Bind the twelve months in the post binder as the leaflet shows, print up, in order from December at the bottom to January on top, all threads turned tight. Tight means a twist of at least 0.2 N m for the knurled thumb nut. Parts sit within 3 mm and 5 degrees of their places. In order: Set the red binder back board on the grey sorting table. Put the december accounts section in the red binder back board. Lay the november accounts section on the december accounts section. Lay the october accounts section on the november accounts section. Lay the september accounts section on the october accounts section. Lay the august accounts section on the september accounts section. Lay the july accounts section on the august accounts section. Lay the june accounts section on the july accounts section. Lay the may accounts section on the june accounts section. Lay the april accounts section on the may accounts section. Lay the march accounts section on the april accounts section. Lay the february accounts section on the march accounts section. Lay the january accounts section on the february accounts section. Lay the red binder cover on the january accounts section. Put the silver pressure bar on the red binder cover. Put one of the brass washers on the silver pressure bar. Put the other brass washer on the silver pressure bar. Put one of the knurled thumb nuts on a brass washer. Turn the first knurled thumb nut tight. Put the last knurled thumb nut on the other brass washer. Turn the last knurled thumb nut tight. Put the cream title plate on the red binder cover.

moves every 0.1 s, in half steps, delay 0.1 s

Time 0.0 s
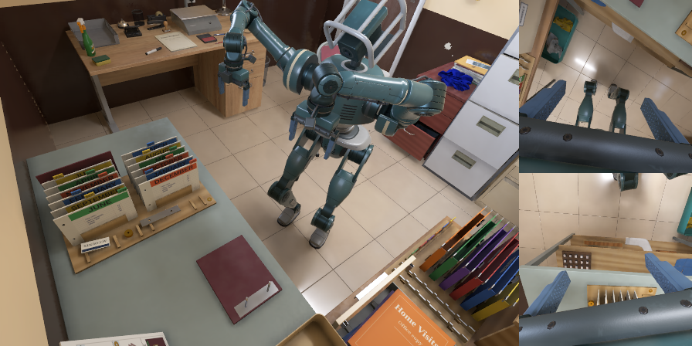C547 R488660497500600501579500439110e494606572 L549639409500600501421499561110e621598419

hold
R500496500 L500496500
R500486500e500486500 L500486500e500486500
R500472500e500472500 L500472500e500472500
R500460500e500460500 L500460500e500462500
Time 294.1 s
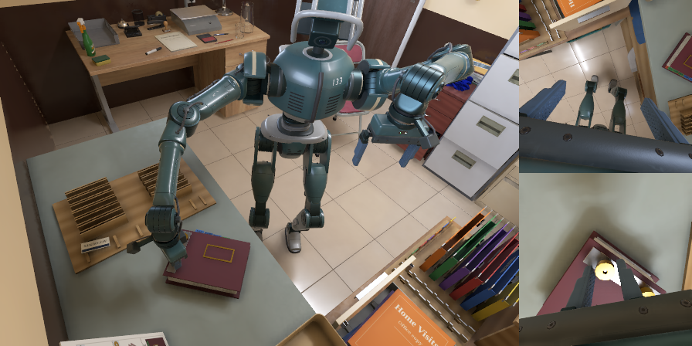C547 R455705348501600500429500570033e456630420 L584620376499600500400499496110e634579430

R500502500500388500500
R500500500500388500500
R500500500500388500500
R500500500500388500500
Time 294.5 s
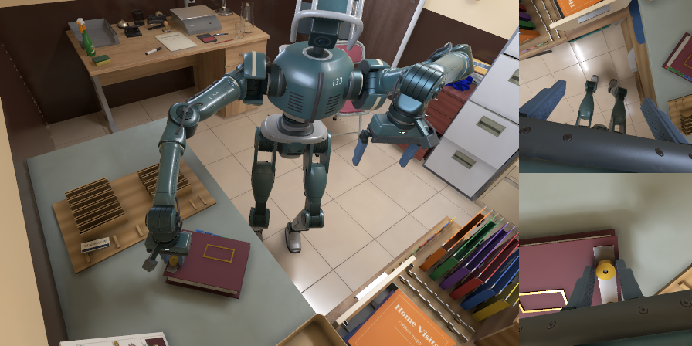C547 R455705348501600501400501496033e455631420 L584620376499600500400499496110e634579430

R500500500500390500500
R498500501500390500500e500494500
R498500501500390500500
R500500500500388500500
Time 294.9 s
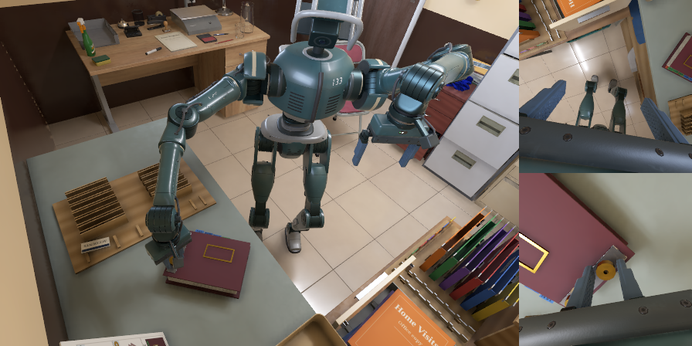C547 R455705348500600500435501424033e455632420 L584620376499600500400499496110e634579430

R500500500500388500500
R500500500500388500500
R500500500500388500500
R500502500500390500500
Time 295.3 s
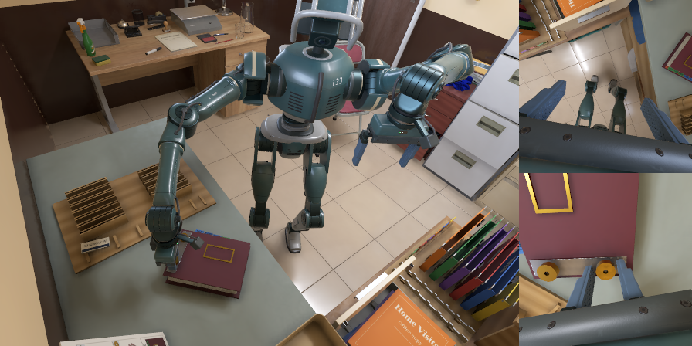C547 R455705348500600500511500401033e455632420 L584620376499600500400499496110e634579430

R500502500500388500500
R500500500501392502500
R500498500501412502500
R502500499500436500500
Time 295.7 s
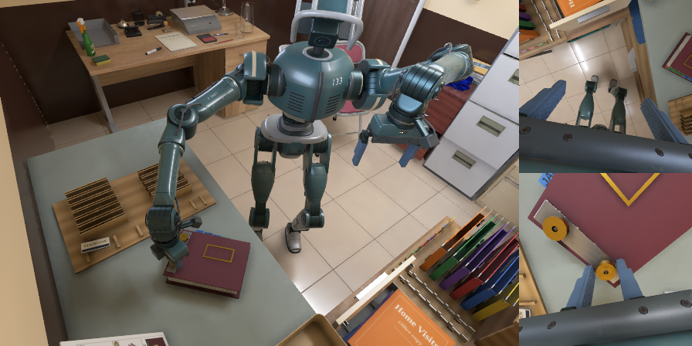C547 R455705348500600500579500439033e455633421 L584620376499600500400499496110e634579430

R500500500500464500500
hold
hold
hold
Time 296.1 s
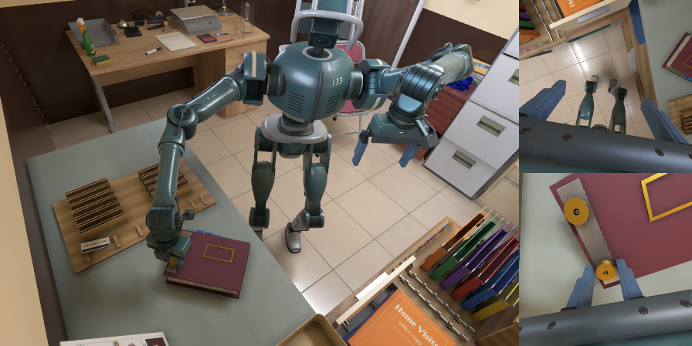C547 R455705348500600500594500466033e455633421 L584620376499600500400499496110e634579430

R500500500500524500485
R500500500500550500500
R500500500500578500500
R500500500500598500500
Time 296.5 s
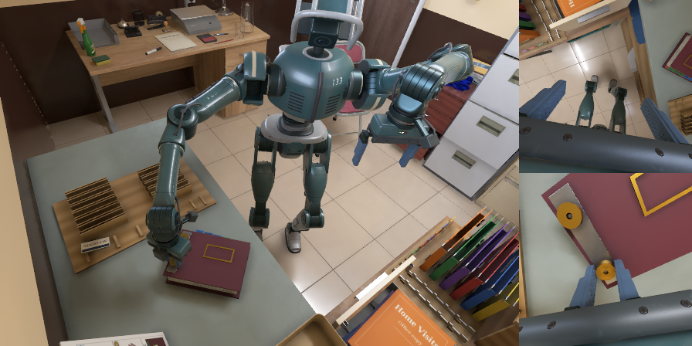C547 R455705348500600500587500450025e455633421 L584620376499600500400499496110e634579430

R500500500500608500500e503492497
R500500500500612500500
R500500500500612500500
R500500500500612500500
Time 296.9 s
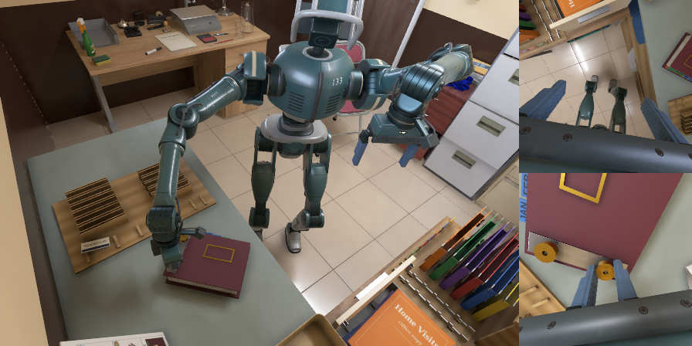C547 R455705348500600500529500404024e455632420 L584620376499600500400499496110e634579430

R498500501498612501500
R498500501498612501500
R498500501500612500500
R500500500500612500500
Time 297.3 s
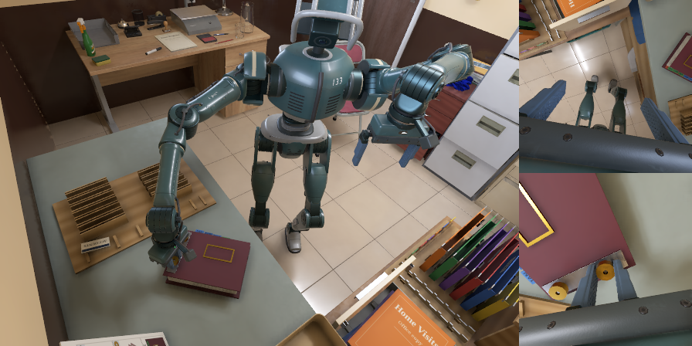C547 R455705347500600501449501414024e455632420 L584620376499600500400499496110e634579430

R500500500498612501500e499492498
R500500500498612501500
R500500500500610500500
R500500500500612500500
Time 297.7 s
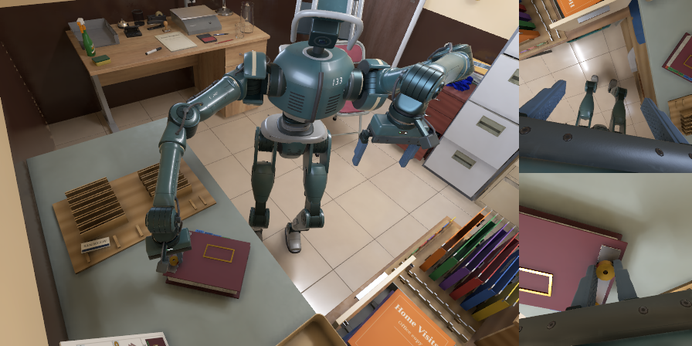C547 R455705347500600501402501478024e456631420 L584620376499600500400499496110e634579430

R500500500500612500500
R500500500500610500500
R500500500500612500500
R500500500500612500500e500490500
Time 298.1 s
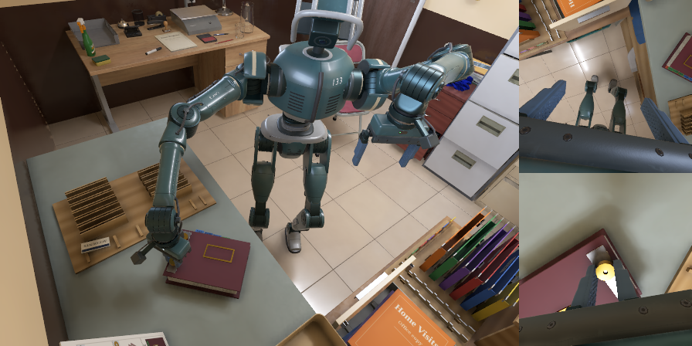C547 R455705347501600501417500556024e456631420 L584620376499600500400499496110e634579430

R500500500500612500500
R500500500500612500500
R500500500498612501500
R502500499498612501500
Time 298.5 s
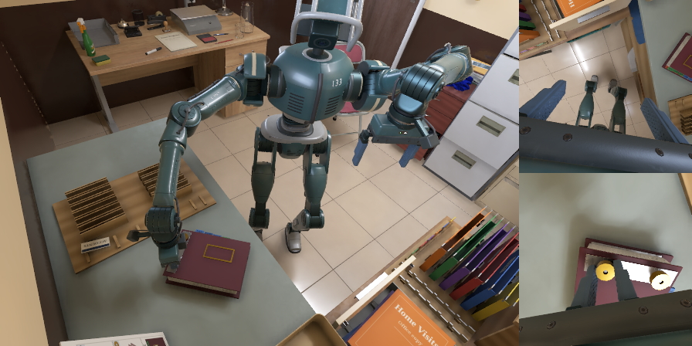C547 R455705348501600501485500599024e456630419 L584620376499600500400499496110e633580430

R502500499500610500500
R502500499499608498500
R502500499498588499500
R500500500498560501510
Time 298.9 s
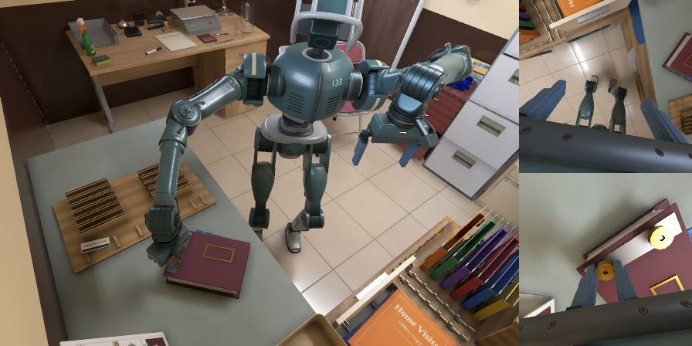C547 R455705348501600500561499579024e456629419 L584620376499600500400499496110e633580430

R499500498500512500509
R499500498500466500500
R500500500500426500500
R499500502500400500500
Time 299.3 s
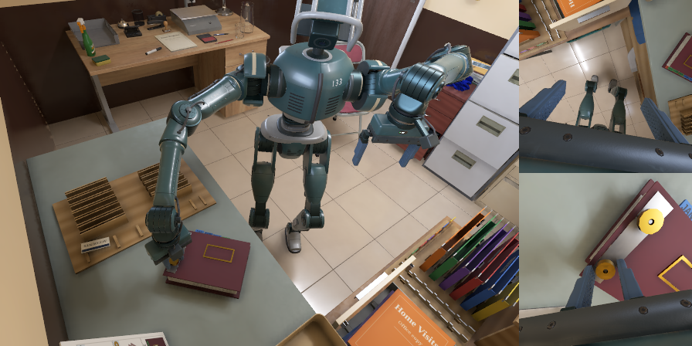C547 R455705347501600500571499570033e457629419 L584620376499600500400499496110e633580430

R500500500500392500500e500498500
R500500500500390500500
R502500499500388500500
R498502501500388500500
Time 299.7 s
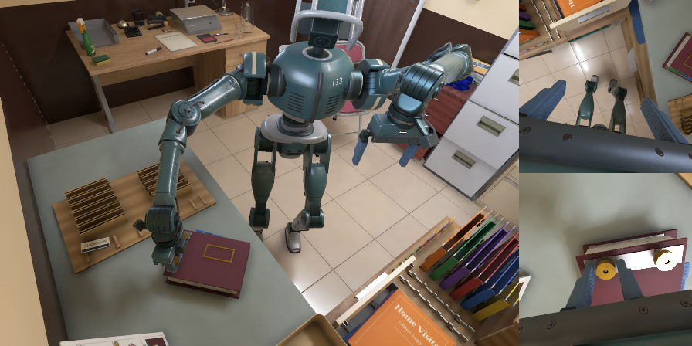C547 R455705347501600500503500600033e456629419 L584620376499600500400499496110e634579430

R498500501500388500500
R500500500500390500500
R500500500500388500500
R500500500500388500500
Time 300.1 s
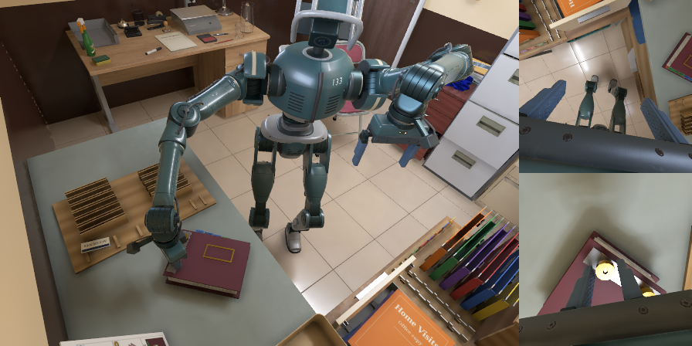C547 R455705348501600501429500570033e456630420 L584620376499600500400499496110e634579430

R500500500498388501500
R500500500498390501500
R500500500500390500500
R500500500501388502500
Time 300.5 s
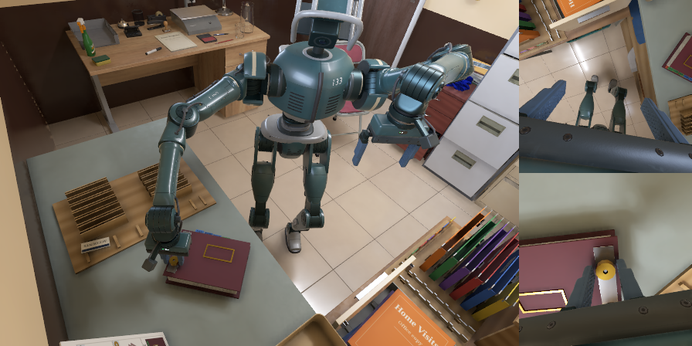C547 R455705348501600500400501496033e455631420 L584620376499600500400499496110e634579430

R500500500500388500500
R500500500500390500500e500496500
R498502501500388500500
R500500500500388500500
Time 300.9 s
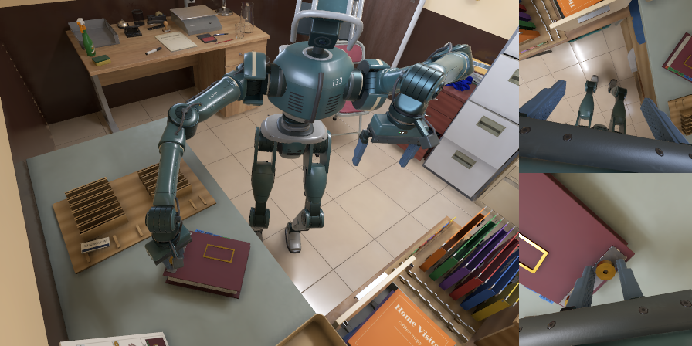C547 R455705348500600500434500425033e455632420 L584620376499600500400499496110e634579430

R500500500500388500500
R500500500500388500500
R500500500501390502500
R500500500501388502500
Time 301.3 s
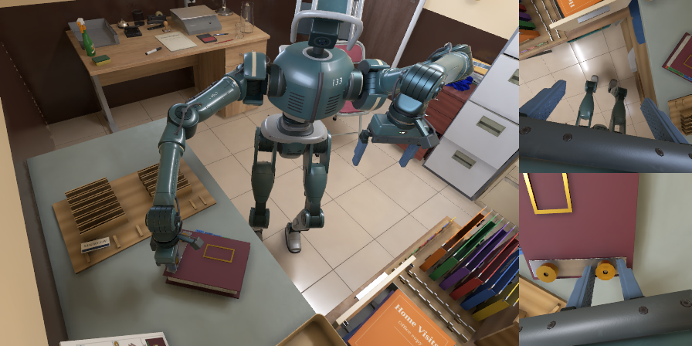C547 R455705348501600500511500401033e455632420 L584620376499600500400499496110e634579430

R500500500500390500500
R500500500500392500500
R500500500500410500500
R500500500500434500500
